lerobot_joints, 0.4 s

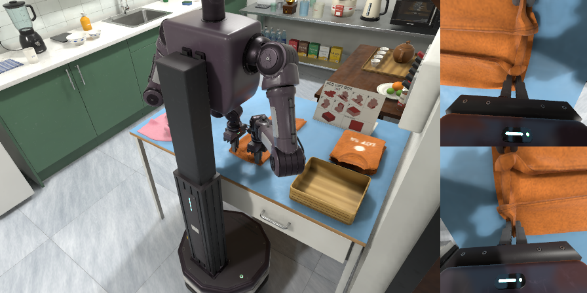R joints -25 27 -43 114 -2 -78 -40, 191 -82 817, 0 0 -100, 100 2 0, 8. L joints -17 27 -49 111 -18 -79 -17, 190 54 816, 0 0 -100, -100 -2 0, 8. Torso joints 875. Base. Camera -647 -670 1739, 55 54 -63, 66 -74 -6
{"right_j1.pos": -25.1, "right_j2.pos": 26.6, "right_j3.pos": -43.2, "right_j4.pos": 113.7, "right_j5.pos": -2.0, "right_j6.pos": -77.8, "right_j7.pos": -39.8, "right_grip.pos": 7, "left_j1.pos": -17.0, "left_j2.pos": 26.9, "left_j3.pos": -49.3, "left_j4.pos": 111.0, "left_j5.pos": -17.6, "left_j6.pos": -78.9, "left_j7.pos": -17.1, "left_grip.pos": 7, "t1.pos": 875.4, "forward.pos": 0.0, "left.pos": 0.0, "turn_left.pos": 0.0}

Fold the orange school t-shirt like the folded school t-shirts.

{"right_j1.pos": -24.8, "right_j2.pos": 26.3, "right_j3.pos": -43.0, "right_j4.pos": 113.2, "right_j5.pos": -2.1, "right_j6.pos": -77.6, "right_j7.pos": -39.9, "right_grip.pos": 6, "left_j1.pos": -17.0, "left_j2.pos": 26.5, "left_j3.pos": -48.7, "left_j4.pos": 110.5, "left_j5.pos": -17.9, "left_j6.pos": -78.7, "left_j7.pos": -17.4, "left_grip.pos": 6, "t1.pos": 874.9, "forward.pos": 0.2, "left.pos": 0.1, "turn_left.pos": 0.0}
